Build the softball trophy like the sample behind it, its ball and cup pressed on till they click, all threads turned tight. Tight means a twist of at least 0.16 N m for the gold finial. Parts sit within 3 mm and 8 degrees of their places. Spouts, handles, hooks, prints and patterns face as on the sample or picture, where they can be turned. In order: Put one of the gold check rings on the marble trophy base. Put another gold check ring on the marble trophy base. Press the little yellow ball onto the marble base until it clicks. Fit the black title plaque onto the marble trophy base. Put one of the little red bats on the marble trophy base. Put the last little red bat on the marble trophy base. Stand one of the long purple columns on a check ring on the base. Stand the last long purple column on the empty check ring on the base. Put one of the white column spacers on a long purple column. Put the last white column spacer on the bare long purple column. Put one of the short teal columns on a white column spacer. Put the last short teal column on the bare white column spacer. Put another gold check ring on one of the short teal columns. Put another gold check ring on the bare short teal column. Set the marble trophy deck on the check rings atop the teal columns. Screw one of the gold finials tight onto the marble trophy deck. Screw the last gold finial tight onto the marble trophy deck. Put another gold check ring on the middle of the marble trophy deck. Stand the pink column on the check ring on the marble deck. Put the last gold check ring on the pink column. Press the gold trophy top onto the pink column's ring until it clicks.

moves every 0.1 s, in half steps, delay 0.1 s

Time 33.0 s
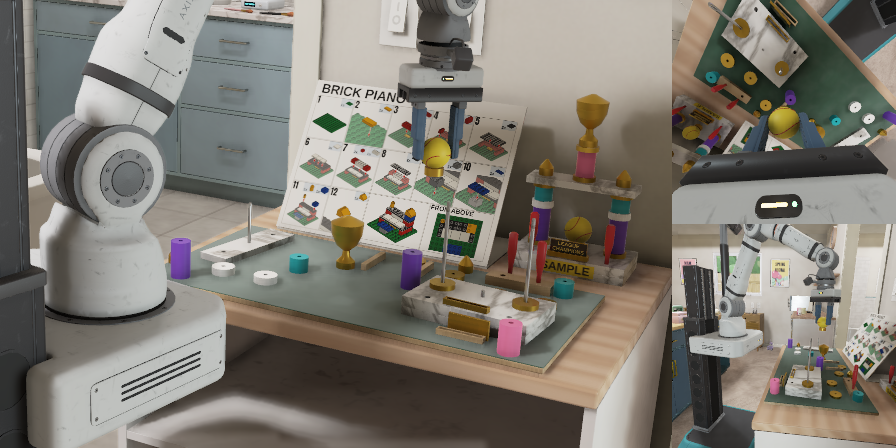C516 R544585641500600501405500468042e476485592

R559518429499462499500
R556528429500466500500
R546540439500474500500
R536550457499484499500
R519568477
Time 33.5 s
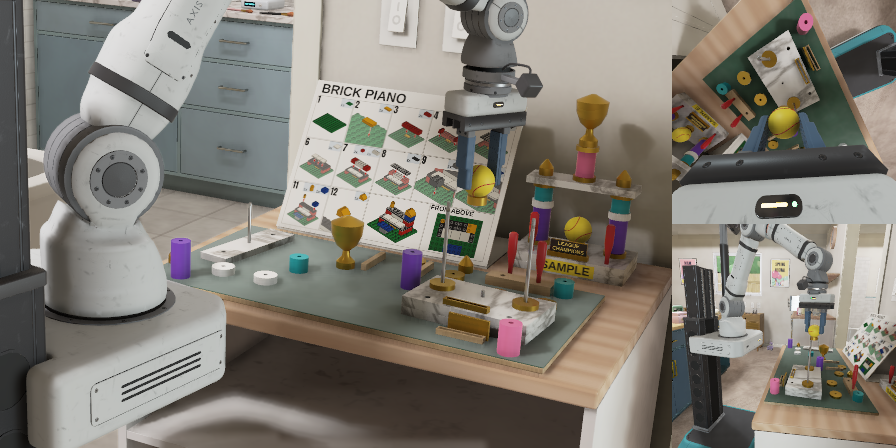C516 R557592624499600500418500443042e484487587

R508578491
R501582499501500499500
R500576500
R500556500
R500536500
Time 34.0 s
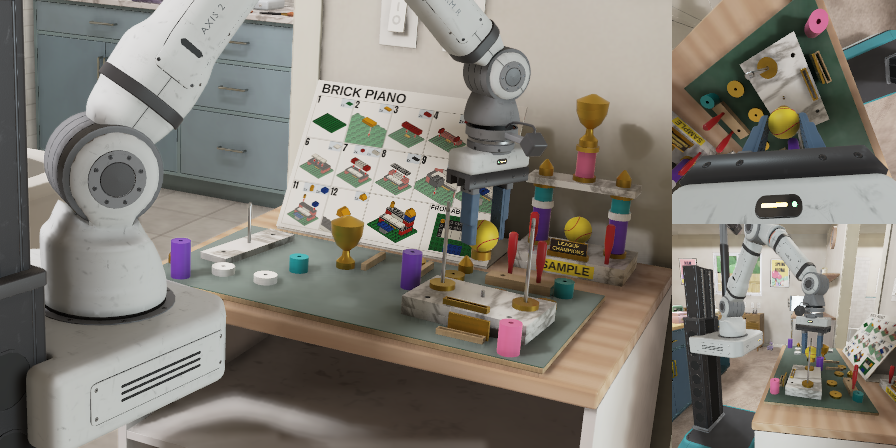C516 R559611622500600500419500441042e493493590

R499516499
hold
R500500500
hold
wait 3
R505508491
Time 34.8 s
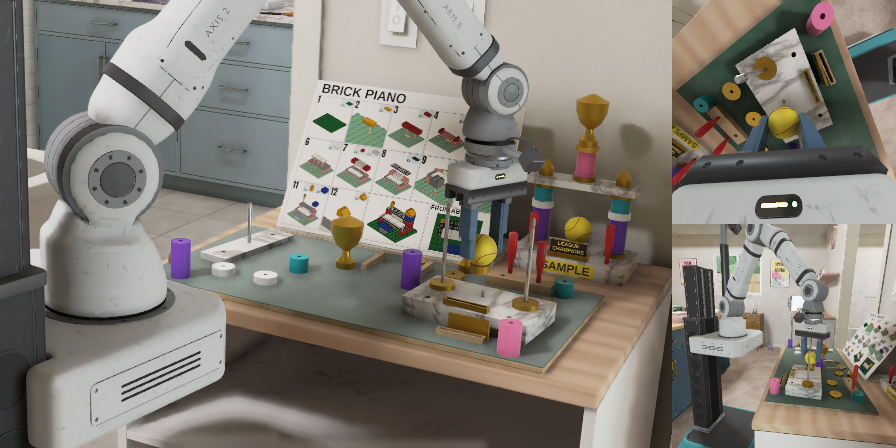C516 R559615622500600500419500441042e495495591

R511516486
R510524487
R504526496
R500524500
R500520500
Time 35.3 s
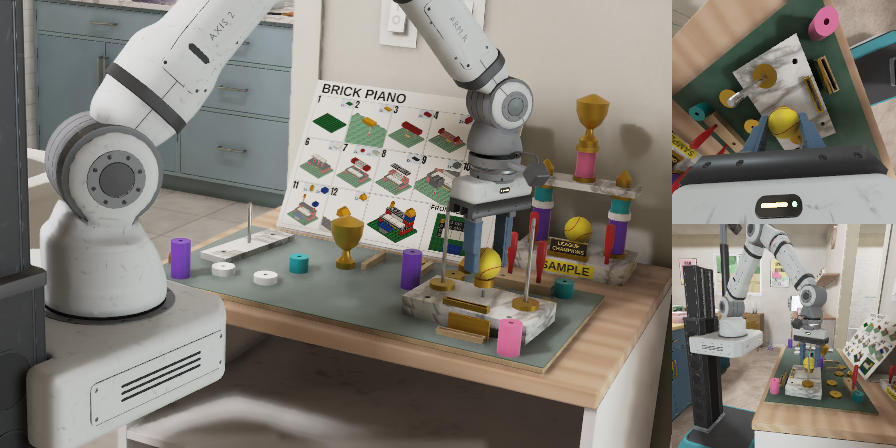C516 R560620620500600500419500441042e498497591

R500518500
R500516500
R500510500
hold
hold
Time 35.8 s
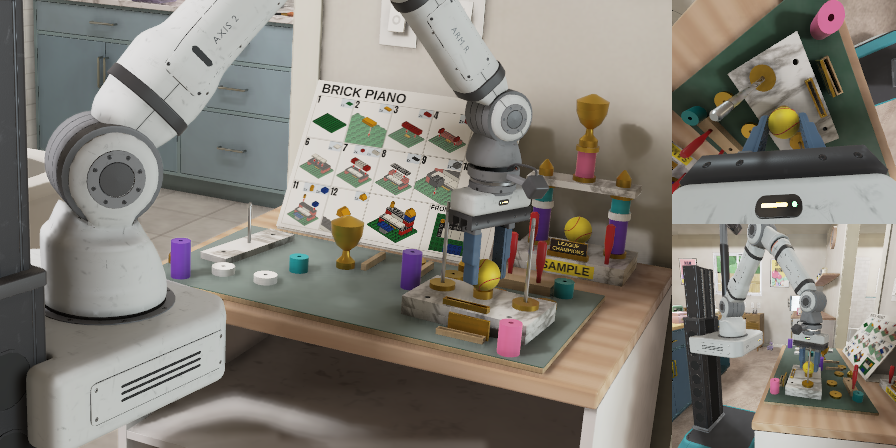C516 R560623620500600500419500441042e499499592

R500502500500500500512
hold
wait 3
R500498500
hold
hold
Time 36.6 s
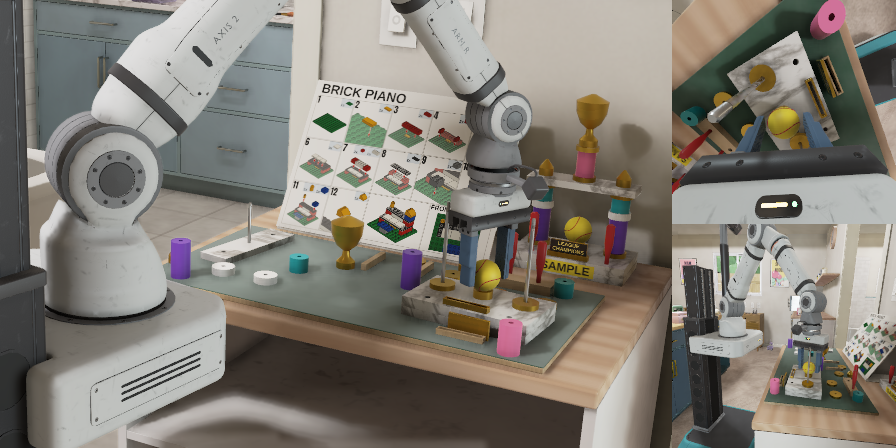C516 R560623620500600500419500441054e500499592

hold
R500486500500500500513
R500466500
R499438499500504500500
R498418496500508500500
R498420493500520500500
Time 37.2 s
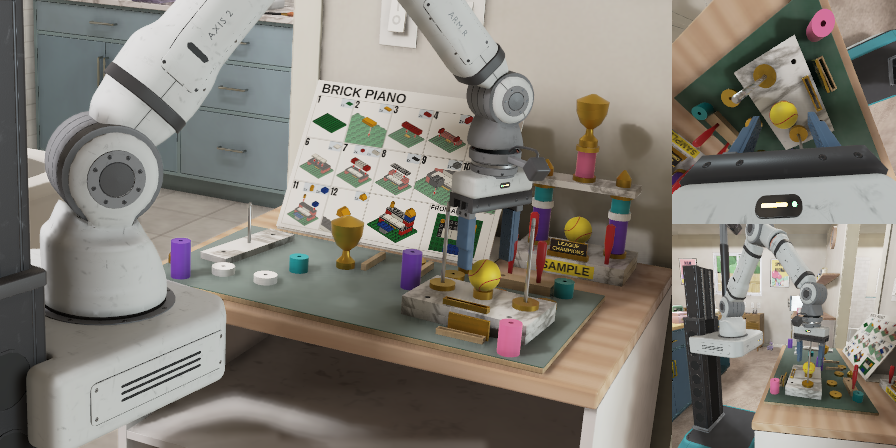C516 R560615620500600500418500443067e497496590

R495436487500534500500
R494454480500540500500
R489464473500542500500
R488478466501542501500
R486492462501542501500
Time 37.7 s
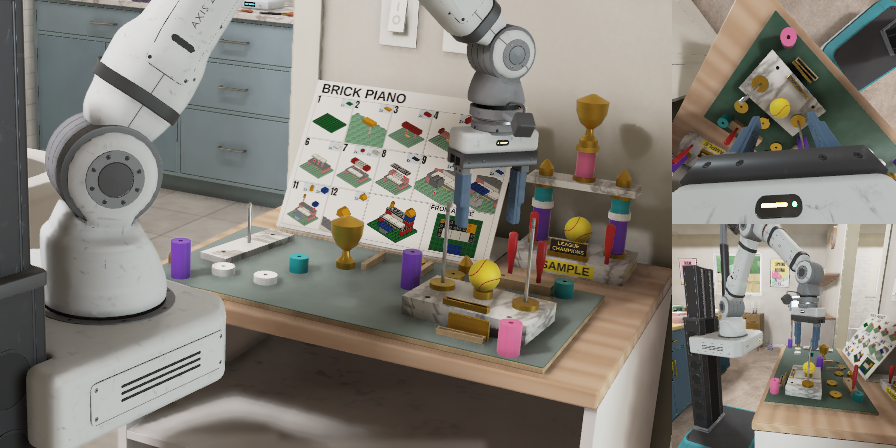C516 R559601615501600500405501469067e488489585

R486508459499540501500
R488518461499540501500
R488528466500540500500
R491534472500542500500
R491538475500542500500
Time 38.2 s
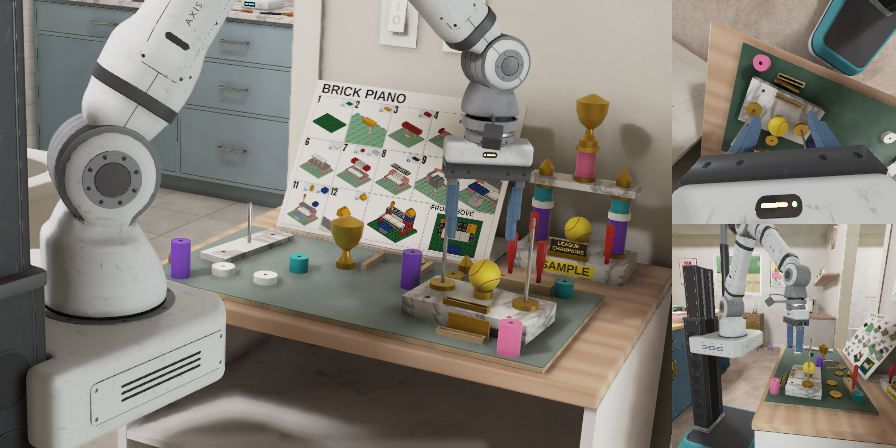C516 R555605606500600500400500505067e487487581

R492540479500542500500
R495540482500542500500
R495544485500540500500
R497550489500536500500
R497552492500532500500
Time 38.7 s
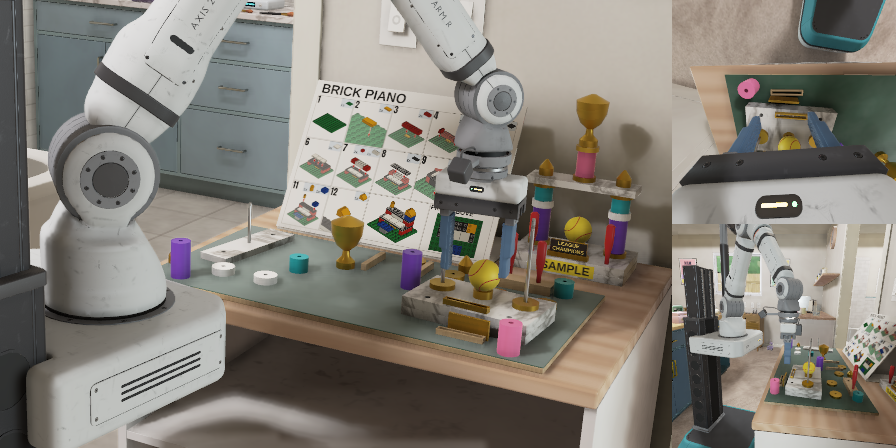C516 R554615601500600500408500540067e491489581

R497544494500522500500
R500532497500510500500
hold
R500506500
hold
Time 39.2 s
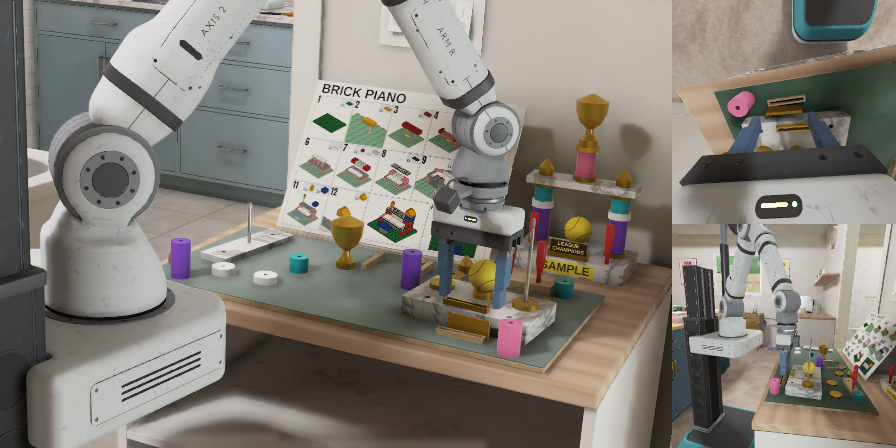C516 R553624601500600500414500552067e496493582

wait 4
R500510500
R500522500
R500536500
R500540500
R500534500
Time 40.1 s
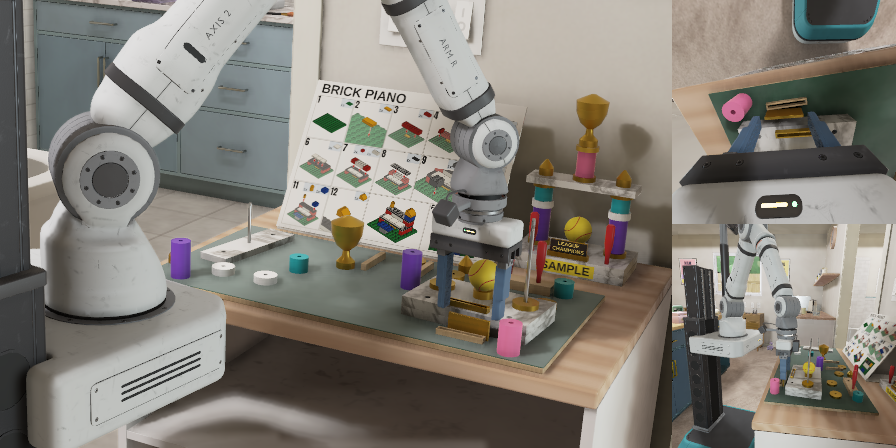C516 R553629601500600500414500551067e498495583

R500522500
hold
R499502499
hold
hold
